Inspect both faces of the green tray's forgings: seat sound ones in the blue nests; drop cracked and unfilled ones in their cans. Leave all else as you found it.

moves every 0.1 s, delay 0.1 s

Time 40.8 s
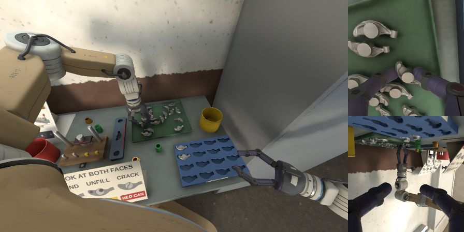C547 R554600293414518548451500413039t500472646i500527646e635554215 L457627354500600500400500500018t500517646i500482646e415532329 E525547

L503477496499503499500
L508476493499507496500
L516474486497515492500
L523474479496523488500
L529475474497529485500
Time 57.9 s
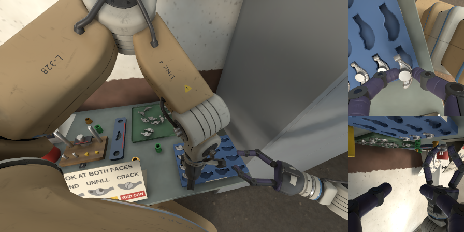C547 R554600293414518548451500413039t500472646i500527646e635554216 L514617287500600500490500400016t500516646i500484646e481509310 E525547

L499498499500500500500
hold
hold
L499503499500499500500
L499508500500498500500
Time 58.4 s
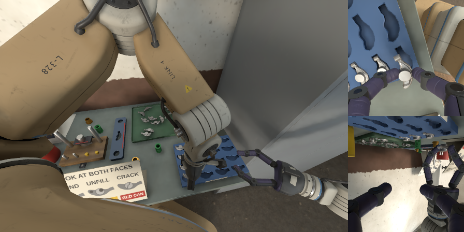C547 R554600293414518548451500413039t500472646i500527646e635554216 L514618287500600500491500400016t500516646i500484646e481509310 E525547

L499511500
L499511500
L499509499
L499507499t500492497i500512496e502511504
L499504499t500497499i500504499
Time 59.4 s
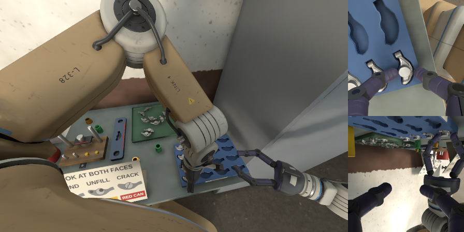C547 R554600293414518548451500413039t500472646i500527646e635554216 L514624287500600500492500400024t500521646i500480647e483516311 E525547

L499498499t500501500i500498500
L498491500500499500500
L497485503500496500500t500502500i500498500
L493484509500487500500t500502500i500498500
L489487516500476500500
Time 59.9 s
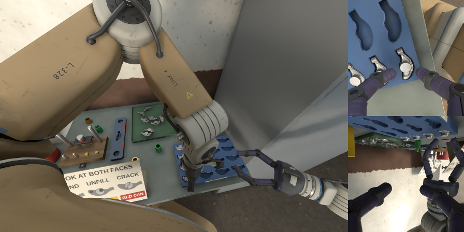C547 R554600293414517548451500413039t500472646i500527646e635554216 L513620289500600500500500400028t500523646i500478647e480512312 E525547

L485490524500464500500
L481492530500456500500
L480493532500453500500
L480494532501452500500
L480495532501452501500e472500513
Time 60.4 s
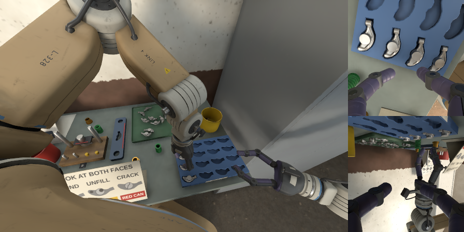C547 R554600293414518548451500413039t500472646i500527646e635554215 L505616304500600500568499427030t500523646i500477647e466512321 E525547

L480496533500452501500e472501512
L480496533500452500500e472503511
L480497533501451500500
L480498532501452500500
L480498532501452500500
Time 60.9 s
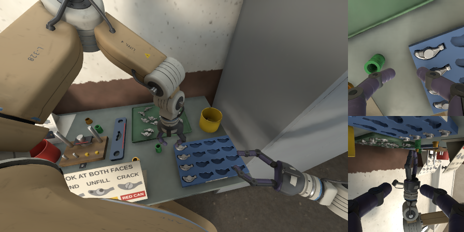C547 R554600293414518548451500413039t500472646i500527646e635555215 L495615321500600500600500505030t500523646i500477647e451514327 E525547

L479498533500451500500
L480498533500451500500
L480498533500452500500e482506503
L480498533501452501500
L480498532501453501500
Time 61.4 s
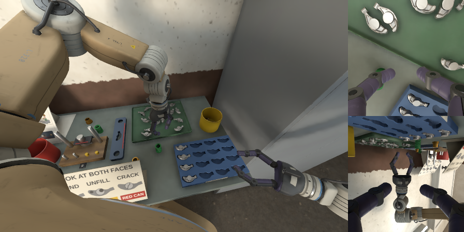C547 R554600293414518548451500413039t500472646i500527646e635554215 L485614338500600499562500579030t500523646i500477647e439517329 E525547

L480499533501451500500
L480500533500451500500
L480500533500451500500
L481499532501452500500
L481499532501452501500e499508502
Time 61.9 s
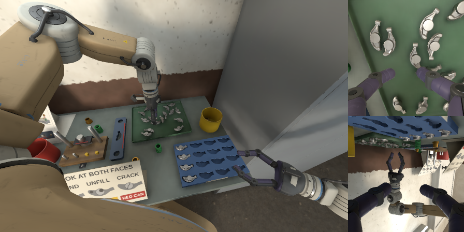C547 R554600293414518548451500413039t500472646i500527646e635554215 L475615355501600499479501598030t500523646i500477647e432522331 E525547

L480500532501451501500e503508502
L480501532501452500500
L481501532501453500500
L481502532500453500500
L482503530500456500500
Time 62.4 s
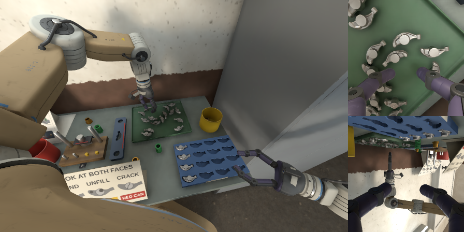C547 R554600293414518548451500413039t500472646i500527646e635554215 L465616373500600499412501547030t500523646i500477647e434528332 E525547

L483503527501459500500
L487504520501469501500
L491504514501478501500
L496502506501489500500
hold
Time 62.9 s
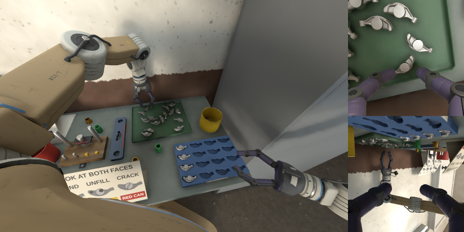C547 R554600293414518548451500413039t500472646i500527646e635554215 L460618383500600499400500499030t500523646i500477647e443535332 E525547

L499499498
L499499498
hold
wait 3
L498499497
hold
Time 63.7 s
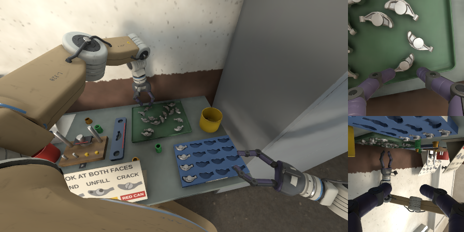C547 R554600293414518548451500413039t500472646i500527646e635554215 L459618383500600500400500499030t500523646i500477647e442535333 E525547

hold
hold
L500506497
L501514497500501500500
L501516497
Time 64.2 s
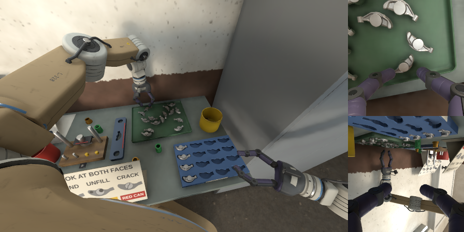C547 R554600293414518548451500413039t500472646i500527646e635554215 L460622383500600500400500500030t500523646i500477647e442536333 E525547

L500514497
L499509498
L499507498t500496500i500505500
L499504498
L499502498t500496500i500505500
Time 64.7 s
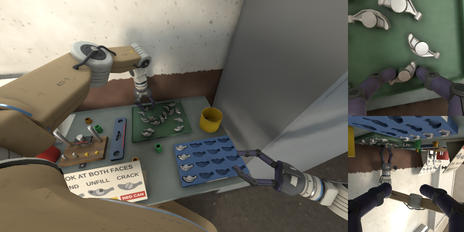C547 R554600293414518548451500413039t500472646i500527646e635554215 L460627383500600500400500500023t500520646i500481647e444540333 E525547

Lt500496500i500505500
Lt500498500i500501500
Lt500497499i500506498
Lt500493497i500513495
R498498500500500501500t500505500i500496500 L499497497t500490496i500517493
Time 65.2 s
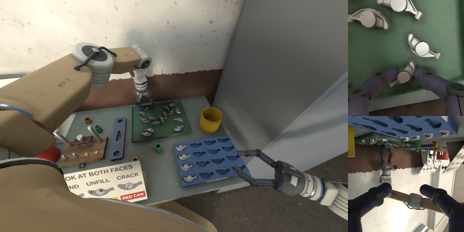C547 R554600293414518548451500413039t500472646i500527646e635554215 L460627383500600500400500500019t500518646i500483647e444540333 E525547

R492496505497500504500 L499489497
R484494511492499509500t500505500i500496500 L500481496t500489496i500516494
R472492519486499515500t500502499e489512531 L503476492499501497500
R465490525482499518500t500506498i500492498 L507476486496502492500
R470491521485499514500t500502500i500498500 L514477475493503485500
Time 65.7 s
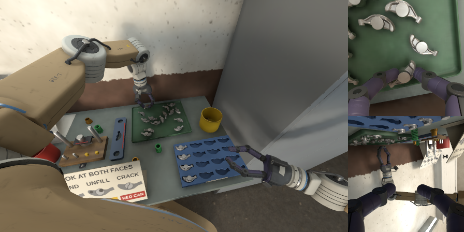C547 R544597300411509544455475414027t500478645i500522646e631559226 L461619380505600498400505501018t500518646i500483646e438535333 E525547

R482494512491500508500t500505499i500494498 L522479466491505479500
R488496507495500506500t500497501i500502501 L527478458489506474500e455497495
R489496505496500505500t500497501 L530479456489506472500e457506493
R490496506495500505500 L532481454489506470500e457516492
R490496507495500504500 L532483454489506469500e461522489
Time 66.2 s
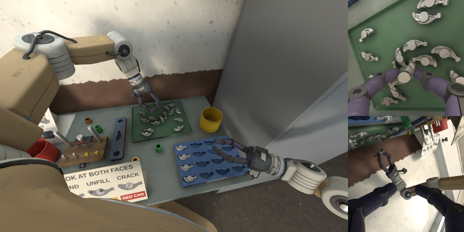C547 R537595305410504543459459418026t500478646i500521646e627563232 L477609361545587480412547506018t500518646i500483646e415535329 E525547

R489497507495499504500 L533484454489506469500e467526488
R490497506496499504500 L533485455490505469500
R492497504497500504500 L534485455491504469500
R494497502 L535486454492504469500
R496499502498500501500 L535487454492503469500
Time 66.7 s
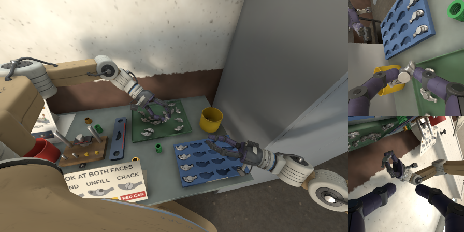C547 R532594308409501542463452421027t500478646i500521646e625566236 L495600338579549464448585502018t500518646i500484646e401550322 E525547

R496498502498500501500 L536488454492503469500
R495498502499500502500 L535489457493501471500
R495498501499500502500 L534490460494501474500
R496498502 L529492468495500480500
R496498502499500501500 L522495478497500487500
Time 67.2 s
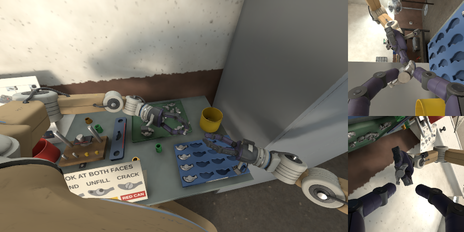C547 R529593310409500542464448422027t500478646i500521646e623567238 L514594318591503458493599493018t500518646i500484646e401568317 E525547

L512497488
hold
L500499498500499499500
hold
hold
